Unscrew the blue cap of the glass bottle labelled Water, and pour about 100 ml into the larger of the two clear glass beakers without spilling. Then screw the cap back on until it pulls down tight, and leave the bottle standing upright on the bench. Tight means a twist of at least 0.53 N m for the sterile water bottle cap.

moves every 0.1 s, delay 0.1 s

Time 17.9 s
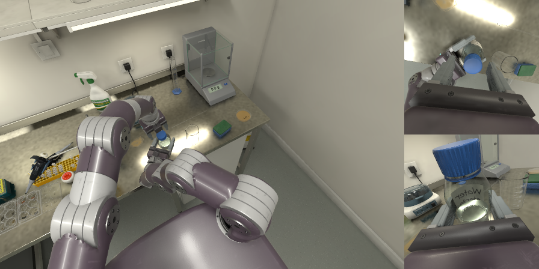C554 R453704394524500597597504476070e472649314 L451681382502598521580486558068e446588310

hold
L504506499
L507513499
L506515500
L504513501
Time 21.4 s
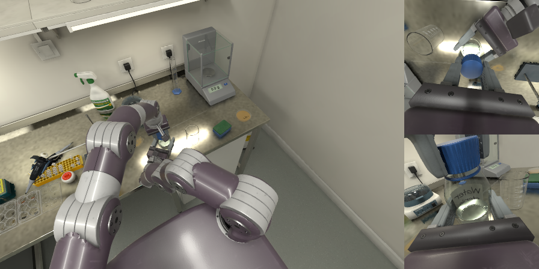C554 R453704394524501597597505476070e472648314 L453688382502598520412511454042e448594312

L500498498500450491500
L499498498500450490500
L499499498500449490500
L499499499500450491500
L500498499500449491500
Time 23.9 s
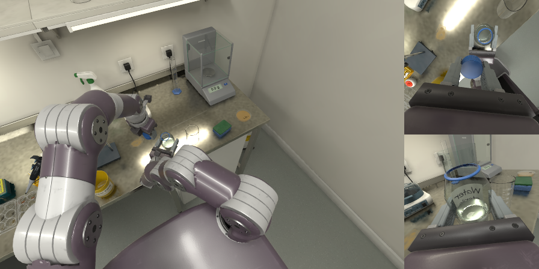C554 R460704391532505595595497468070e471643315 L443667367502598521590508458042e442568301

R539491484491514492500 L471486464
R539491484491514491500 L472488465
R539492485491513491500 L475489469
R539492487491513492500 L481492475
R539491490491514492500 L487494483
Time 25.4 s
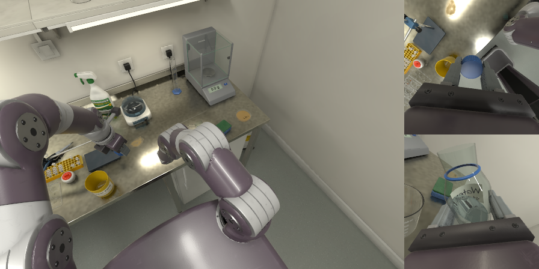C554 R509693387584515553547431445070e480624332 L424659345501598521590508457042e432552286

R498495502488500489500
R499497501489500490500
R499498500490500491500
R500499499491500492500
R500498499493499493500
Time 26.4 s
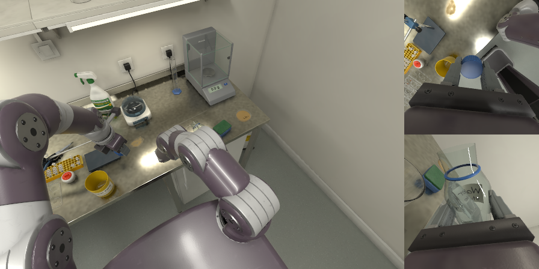C554 R507692388587507549523406473070e478628334 L424659345501598521590508457042e432552286

R501500499496500496500
R501502499491500492500
R501505499490500491500
R501506499490500491500
R501504500491500492500
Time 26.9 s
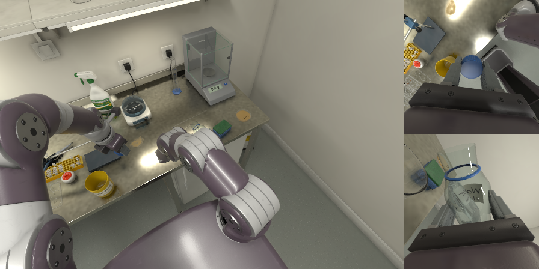C554 R507693389587505548516403482070e478632334 L424659345501598521590508457042e432552286

R500500500493500494500
R500498499495500496500
R500497499497499497500
R500497499498499498500
R500497499499500499500
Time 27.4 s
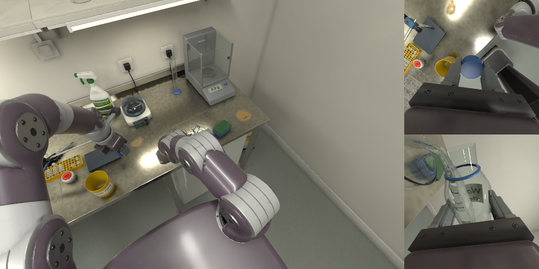C554 R508695389588501548504400496070e478635334 L424659345501598521590508457042e432552286

R500498499499501499500
R500498499499500499500
R500498499499500499500
R500497498499500499500
R500497498499500499500
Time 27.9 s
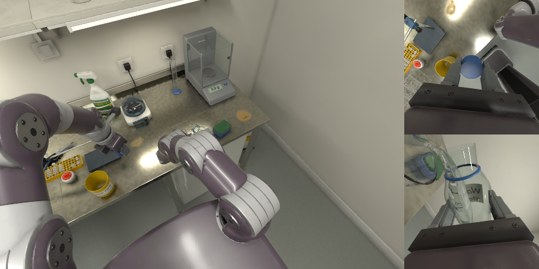C554 R507694389588500548501400499070e478635334 L424659345501598521590508457042e432552286

R500497499499500499500
R500498499499500499500
R500497499498500498500
R500497499498500498500
R500497499
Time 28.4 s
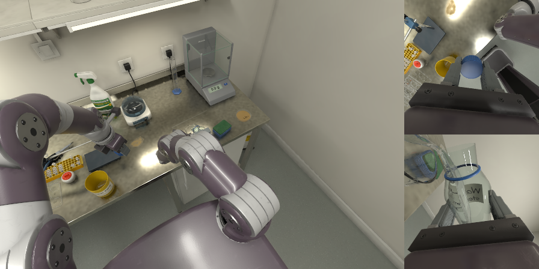C554 R507694389588499548498400502070e478635334 L424659345501598521590508457042e432552286

R500497499499500499500
R500497499498500498500
R500497499498500498500
R500497499498500499500
R500496499498500499500
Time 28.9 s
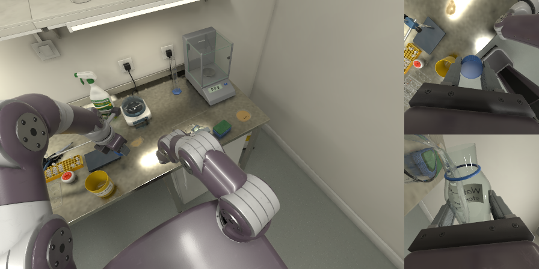C554 R507693389588498548495400505070e478635334 L424659345501598521590508457042e432552286

R500496499498500498500
R500497500499500498500
R500497500499500498500
R500497499498500498500
R500497499498500498500
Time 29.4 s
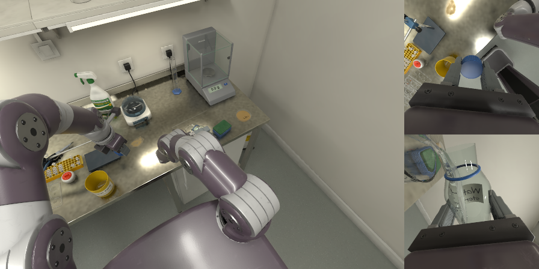C554 R507692390588497548492401509070e478635335 L424659345501598521590508457042e432552286

R499496499498500499500
R500496499498500498500
R500497499498500498500
R500497499498500498500
hold
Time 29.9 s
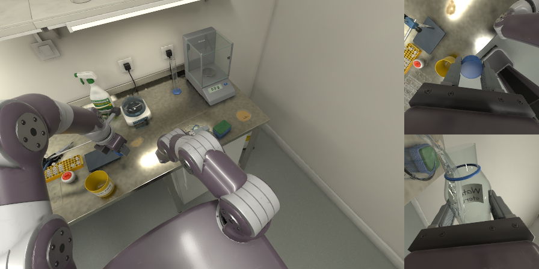C554 R507691390588496548489401513070e478634335 L424659345501598521590508457042e432552286

R500498499
hold
hold
R501500498502500502500
R501502497505500504500
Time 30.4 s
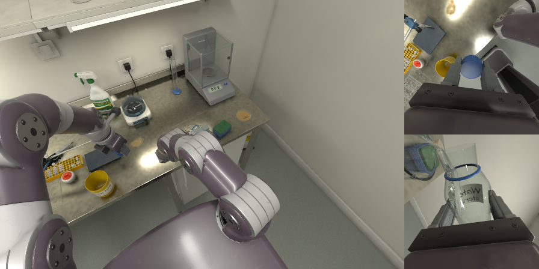C554 R507691390588496548488402514070e478634335 L424659345501598521590508457042e432552286

R502505497508500507500
R502507497510500509500
R502506497510500509500
R502505497510500509500
R501505498511500509500
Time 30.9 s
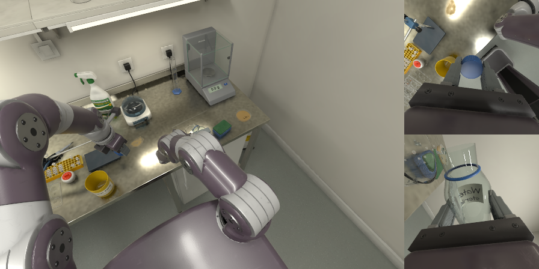C554 R507694389588500548501400500069e478635334 L424659345501598521590508457042e432552286

R500504498511500509500
R500503499511500509500
R500502499510500509500
R501501499506500505500
hold
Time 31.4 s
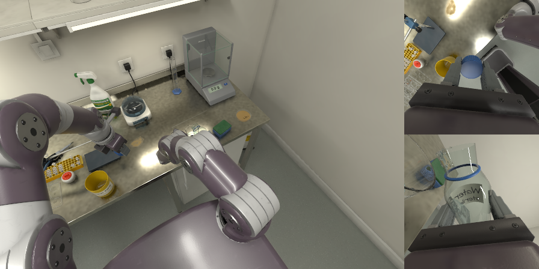C554 R508697389587505548518404479069e479635334 L424659345501598521590508457042e432552286

R500499499500500500500
R500498499
hold
hold
hold
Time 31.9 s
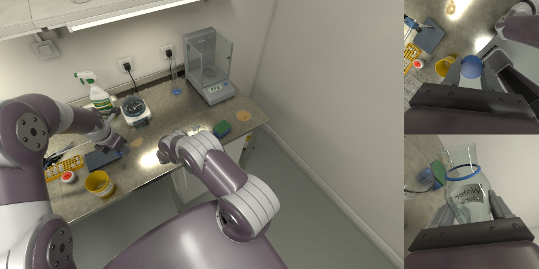C554 R508697389587506549519404478069e479635334 L424659345501598521590508457042e432552286

hold
hold
hold
R500499498503500503500
R500499499507500506500
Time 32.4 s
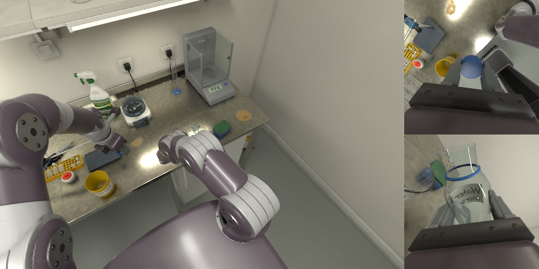C554 R508697389587506548519404478069e479635334 L424659345501598521590508457042e432552286

R500499499510500508500
R500499499512500510500
R501499497513500511500
R502499497513500511500
R503499496513500512500
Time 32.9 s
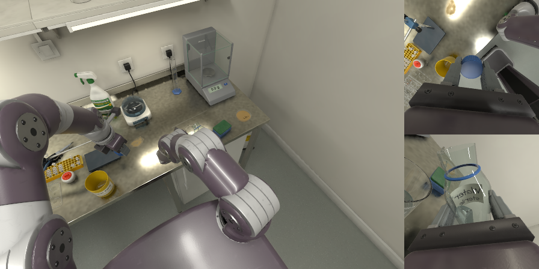C554 R508697389586510550534414460069e479632333 L424659345501598521590508457042e432552286

R504499495514500512500
R503499495514500512500
R502499494513500511500
R496499492513498511500
R488500489513496511500
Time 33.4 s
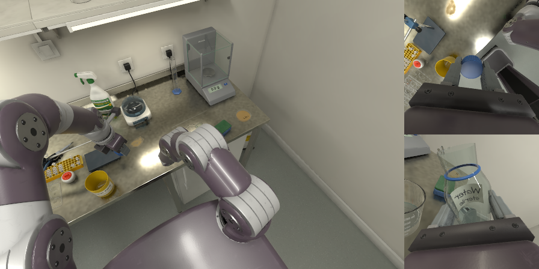C554 R509698387583516554549434443069e480627331 L424659345501598521590508457042e432552286

R477502486511492510500
R467503485510489509500
R462503490510488509500
R462504496510488508500 L501500500
R462504503509487508500 L507503508
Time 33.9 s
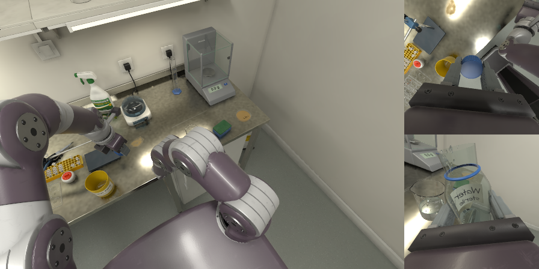C554 R495699381570518570570461440069e475627322 L424659346501598521590508457042e432552286

R462504508509487508500 L515506516
R462504511510487508500 L523510526
R462504513510487508500 L529513533
R462503515509486508500 L532515536
R462503515509486508500 L533515537
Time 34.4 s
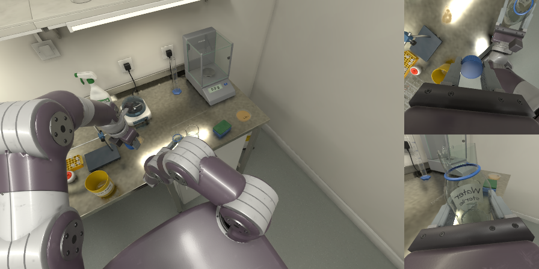C554 R474702385549512586587483453069e472635316 L433664357501598520590507457042e437560294

R462503514510487508500 L533515537
R465502513509488507500 L532516536
R473501510507490505500 L527519531
R482500506505493504500 L520522525502499500500
R491499503 L511522516
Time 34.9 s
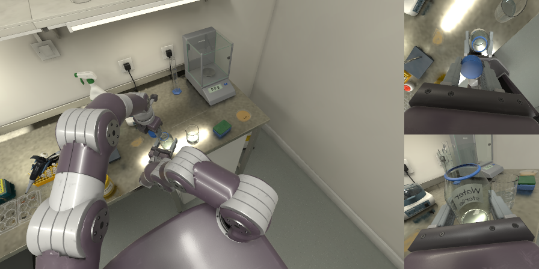C554 R455704393528502596596502472069e472647314 L450673376502598519590507457042e446579307

L504519507501500500500
L500510502
R500498498501499500500 L500503499
hold
R501499499500500500500 L500499498
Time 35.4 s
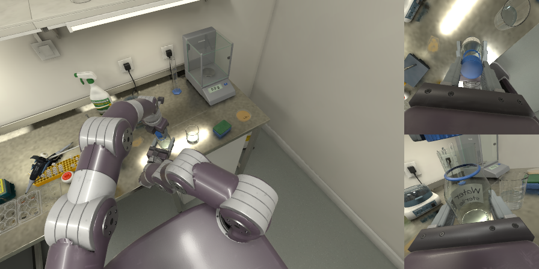C554 R453704394525501597597504475069e472649314 L453681381501598521590508457042e448588310

hold
L500500499
L500502499
L500505500
L500508500
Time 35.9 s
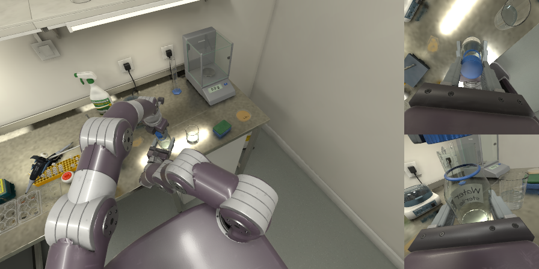C554 R453704394525500597597504475069e472649314 L453682381501598521590508457042e448589310

L501509501
L500509501
L500510500
L499510499500501501500
L499509499500510504500
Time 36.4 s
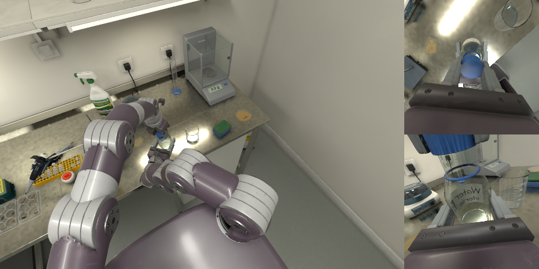C554 R453706394524502597597504476069e473649314 L453685382502598521590507457042e447592311

R498491497 L499508498500522506500
L499507498501533508500
L500500499501542509500
L500500499500547511500
L500500499500549511500
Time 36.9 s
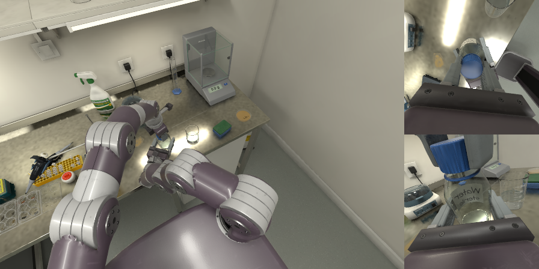C554 R453704394525501597597505475070e472649314 L453688382502598521559515421042e448594312

L500499499501551511500
L499499498501551511500
L499499499500551511500
L500500499500551511500
L500500499501552512500
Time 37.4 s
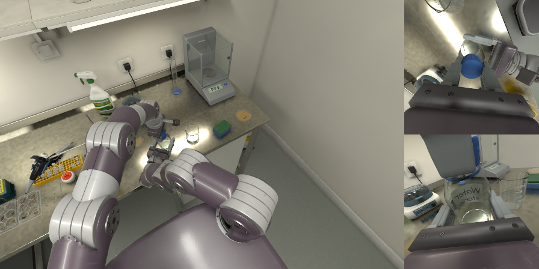C554 R453704394525501597597504475069e472649314 L453688382502598520467520408042e448594312

L500499499501551512500
L500499499500551511500
L500499499500552511500
L500500499500551511500
L500500499500551512500
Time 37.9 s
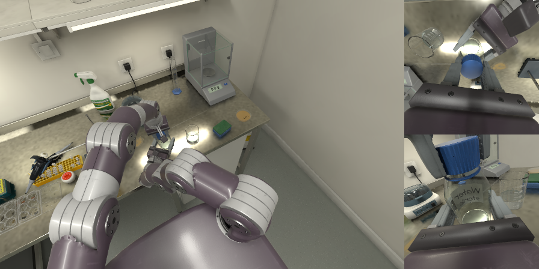C554 R453704394525501597597504475069e472649314 L453688382502598521403506478042e448594312

L500499499500551512500
L500499498500551511500
L500499498500551511500
L500499498500551512500
L500499499500551512500
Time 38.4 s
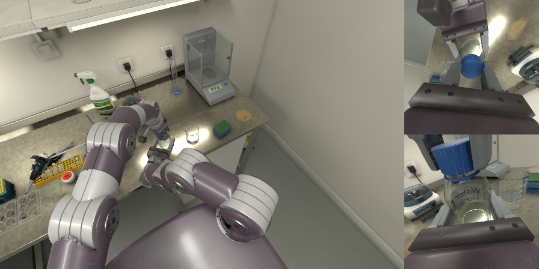C554 R453704394525502597597505475069e472648314 L453688382502598521428487568042e447594312

L500499499500550511500
L500499499500543510500
L500500498500535509500
L500499498500529507500
L500499498500523506500
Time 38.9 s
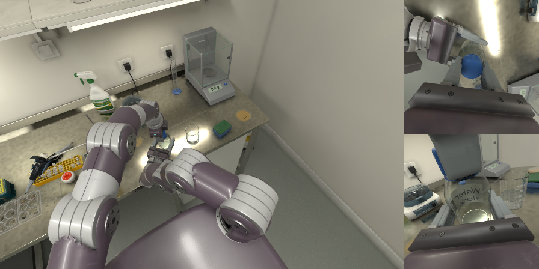C554 R453704394525501597597505475069e472649314 L453688382502598521506479598042e448595311

L500499498500518505500
L500500499500515504500
R500498499501499498500 L500500499500509503500
L500499499500504502500
L500499498
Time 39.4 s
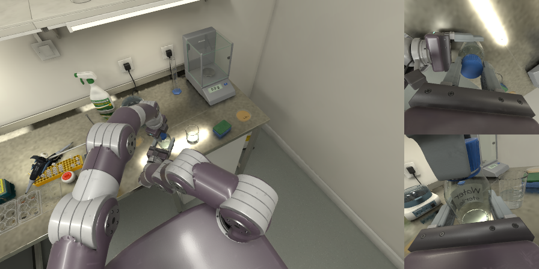C554 R453704394526501597596505474069e472649314 L453688382502598521537480591042e447595312

hold
hold
hold
R500498498501498498500
hold
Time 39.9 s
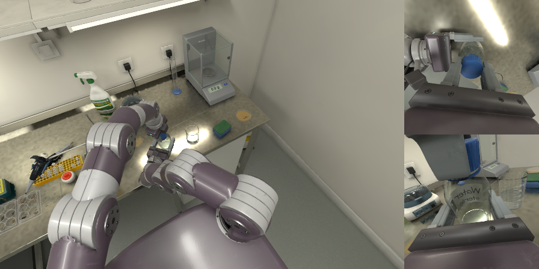C554 R453704394526501597596505474069e472649314 L453688382502598521537479591042e447595312

R499498499501498498500
hold
R500498498
hold
hold
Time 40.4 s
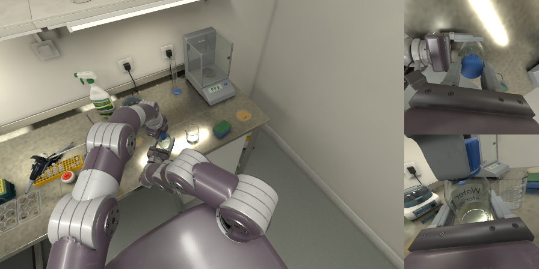C554 R453704394525501597597505475069e472649314 L453688382502598521537479591042e447595311

hold
hold
hold
hold
hold
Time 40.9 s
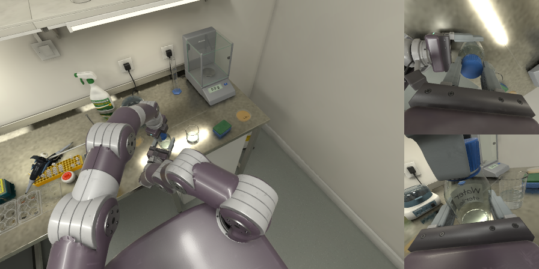C554 R453704394525501597597505475069e472649314 L453688382502598521537479591042e447595311

hold
hold
hold
L500499499500506503500
L500499499500511504500
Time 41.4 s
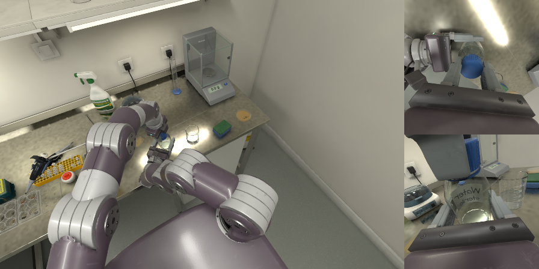C554 R453704394525501597597505475069e472649314 L453688382502598521537480591042e447595312

L500499498500513504500
L499499498500512504500
L499499498500508503500
hold
R499498499
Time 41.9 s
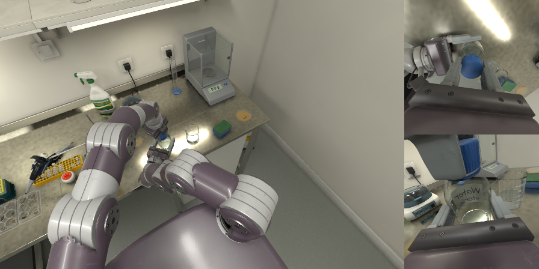C554 R453704394526501597596505474069e472649314 L453688382502598521550481584042e447595311

hold
L500499499500503502540
L500500499500503502540
L500500498500502502537
L500499498
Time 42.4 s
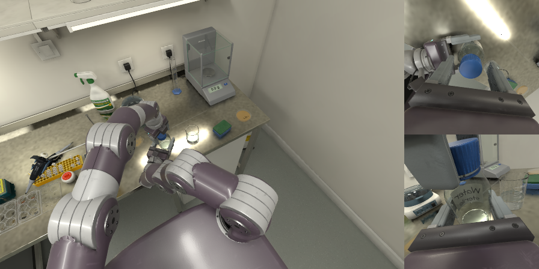C554 R453704394524500597597504476069e473649314 L453688382502598521552481583082e448595312

hold
hold
L500497498
R500498499500501501500 L500487496
L499475492
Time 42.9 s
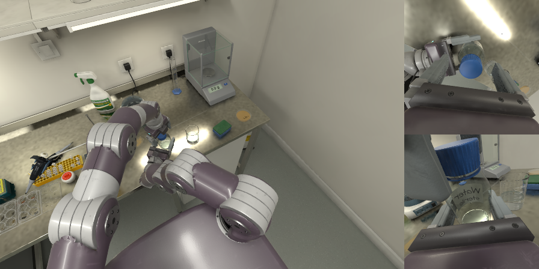C554 R453704394524500597597504476069e473649314 L453688382501598521553481583094e448595311

R501498498500500500500 L495465485501500501500
R500499499499500500500 L490459478503500501500
R497501504496500500500 L482465469506500502500
R493503511493500500500 L474475462509499503500
R489506517490500501500 L470480459510499503500
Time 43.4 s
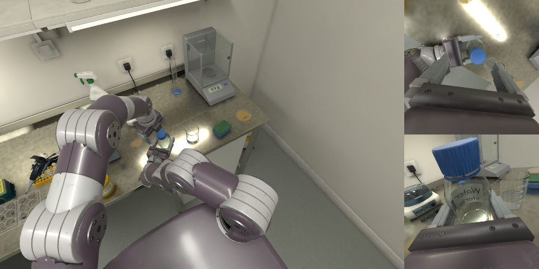C554 R452705395525503597597503475069e472649315 L448671373499596527554478581094e445573303

R487508521488500501500 L470481459510499504500
R490510516490499501500 L473483464509499504500
R494511508494499501500 L478485469507499503500e490479475
R497512504496500500500 L480486471506499503500
R499511503498500500500 L479486469507499503500
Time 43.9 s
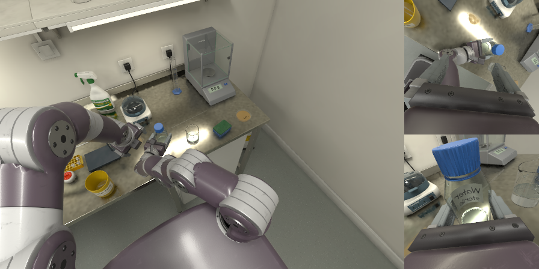C554 R447710404525519595597500475069e472650319 L433662354493590544554466577094e440555286

R500510500 L478486465508499503500
R501506497 L480487468507500502500
L485490476505500502500
R500500500 L491495487503499502500
R501500501
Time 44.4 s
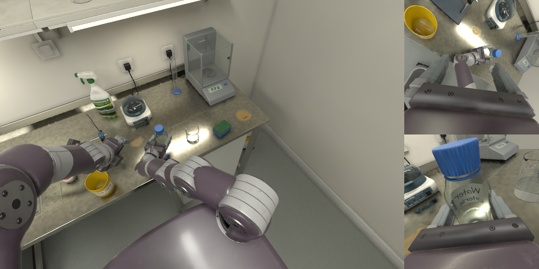C554 R447714405524520595597500475069e473656320 L423655340490583555555458572094e437555263

hold
hold
L501499498
hold
hold
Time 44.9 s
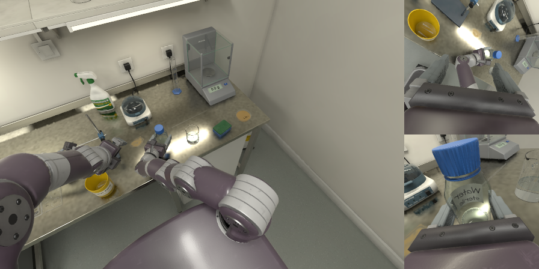C554 R447715405524521595597500475069e473656319 L422655338489582556555458573094e437556260

R502498498
hold
hold
R500499499500500500525
hold
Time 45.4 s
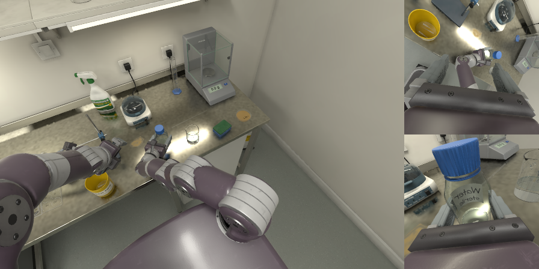C554 R447715405524520595597500475069e473656319 L422655338489582556555458573094e437556260

R501499499
hold
hold
R500499493
R498498484e491490495
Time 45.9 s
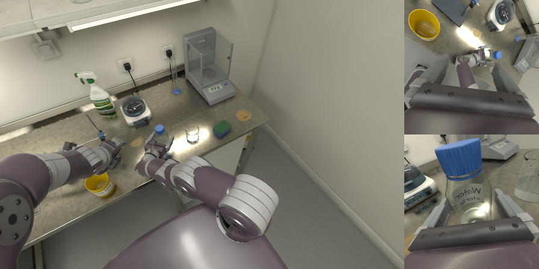C554 R447715405524520595597500475094e473656319 L422655338489582556555458572094e437556260

R495495474
R492493465
R491488461
R491481462
R492476466
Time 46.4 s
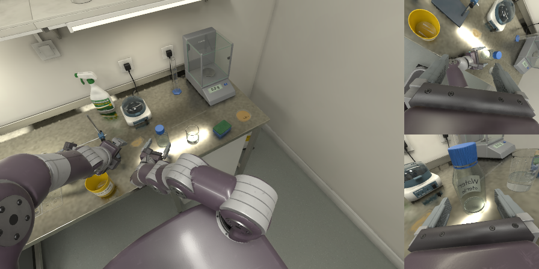C554 R443712390524521595597500475094e467647313 L422655338489582556555458573094e437556260

R494473472
R496476479
R498482486
R499490492
R500495497
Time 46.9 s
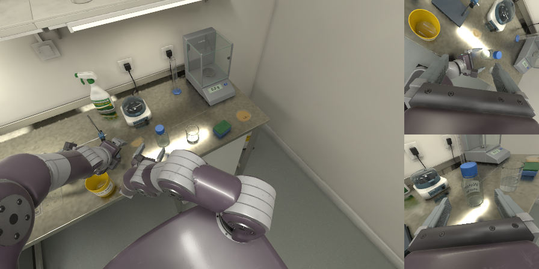C554 R440701377524521595597500476094e461632307 L422655339489582556555458572094e437556261

hold
hold
hold
hold
hold
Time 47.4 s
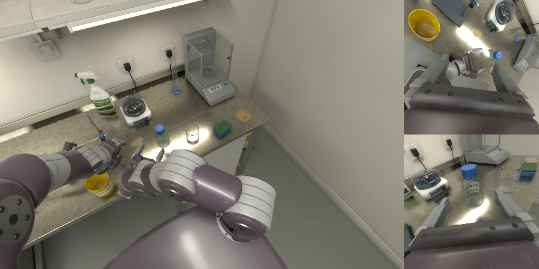C554 R439700376524521595597500475094e461632306 L422655338489582556555458573094e437556260

R501499500
hold
R501500500
hold
hold
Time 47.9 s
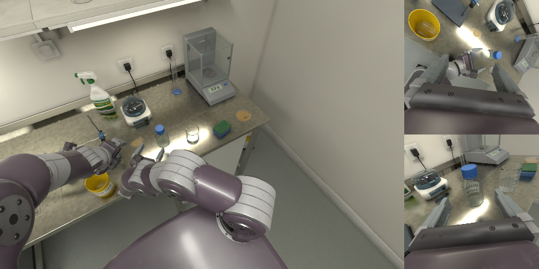C554 R439700376524521595597500475094e461632306 L422655338489582556555458572094e437556260

hold
hold
hold
hold
hold
